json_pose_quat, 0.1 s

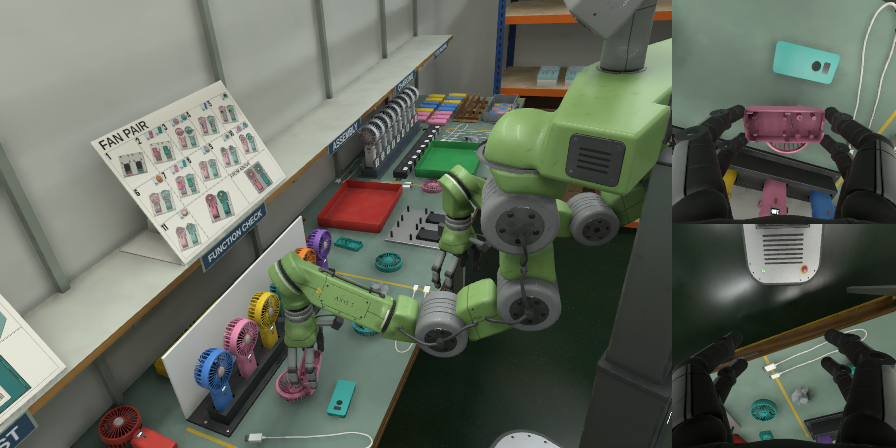R 317 -2 137, 0 0 -100, 0 100 0, 92, tips 18 -54 147, 18 53 146, -18 53 146, -18 -54 146. L 434 403 81, 0 -1 -100, -62 79 0, 87, tips 18 52 147, 18 -51 147, -18 -51 147, -18 52 146. Base. Camera -228 852 913, 65 -56 -51, -70 -71 -10
{"right": {"position": [0.317, -0.002, 0.137], "rotation": [0.000, 0.000, -1.000, 0.001], "gripper": 0.092, "thumb": [0.018, -0.054, 0.147], "index": [0.018, 0.053, 0.146], "middle": [-0.018, 0.053, 0.146], "ring": [-0.018, -0.054, 0.146]}, "left": {"position": [0.434, 0.403, 0.081], "rotation": [0.002, 0.327, -0.945, 0.002], "gripper": 0.087, "thumb": [0.018, 0.052, 0.147], "index": [0.018, -0.051, 0.147], "middle": [-0.018, -0.051, 0.147], "ring": [-0.018, 0.052, 0.146]}, "base": [0.000, 0.000, 0.000]}

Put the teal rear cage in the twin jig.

{"right": {"position": [0.336, 0.019, 0.130], "rotation": [0.001, 0.006, -1.000, 0.001], "index": [0.018, 0.054, 0.146], "middle": [-0.018, 0.054, 0.146]}, "left": {"position": [0.435, 0.403, 0.081], "gripper": 0.072, "thumb": [0.018, 0.022, 0.144], "index": [0.018, -0.006, 0.138], "middle": [-0.018, -0.006, 0.138], "ring": [-0.018, 0.004, 0.137]}}
